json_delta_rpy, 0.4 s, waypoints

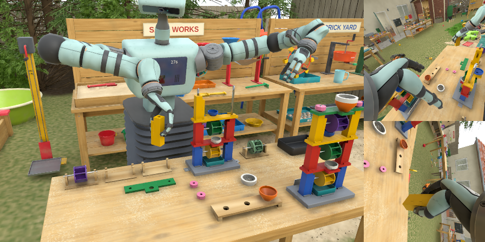R 522 -158 253, 27 -37 -89, 81 59 0, 28, tips 13 18 104, 19 59 106, 4 59 105. L 476 333 381, -27 -42 -87, -84 54 0, 81, tips 13 10 103, 18 -89 104, 3 -90 105. Base. Camera 1275 -373 594, -87 34 -37, 36 93 1

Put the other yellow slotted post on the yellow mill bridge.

{"right": {"position": {"x": -44.6, "y": 115.5, "z": 82.5}, "rotation": {"roll": 0.3, "pitch": 0.5, "yaw": 21.1}, "grip": 0.17, "thumb": {"thumb_x": 2.6, "thumb_y": 26.8, "thumb_z": -9.1}, "index": {"index_x": -1.4, "index_y": -18.6, "index_z": -6.0}, "middle": {"middle_x": 0.1, "middle_y": -10.8, "middle_z": -3.9}}, "left": {"position": {"x": -0.5, "y": 0.1, "z": -0.2}}, "base": {"forward": 0.2, "left": -0.1, "turn_left": 0.0}}
